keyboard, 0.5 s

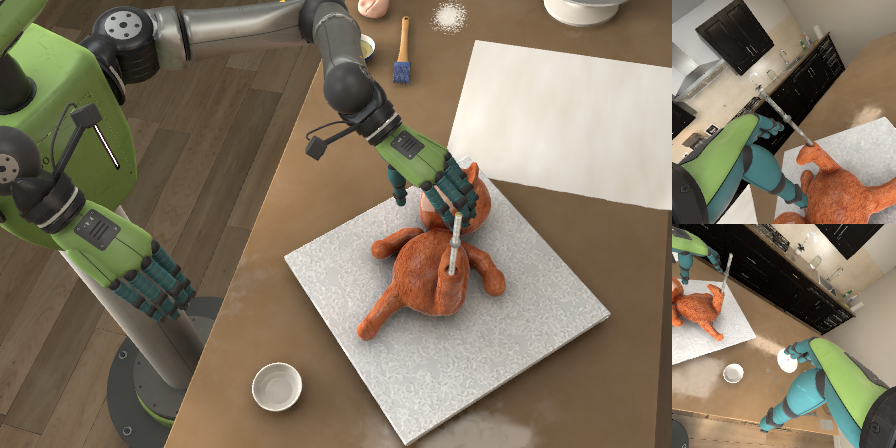R -294 761 415, 0 100 0, 88 0 -48, 96, tips 15 -12 123, 21 106 124, 4 106 125, -13 107 122, -28 104 102. L 70 911 589, 25 94 -23, -69 34 64, 96, tips 15 12 123, 21 -105 125, 4 -107 125, -13 -107 121, -28 -104 102. Camera 1183, -7 84 53, 100 8 0

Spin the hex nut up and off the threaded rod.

L> a39 r1 s43
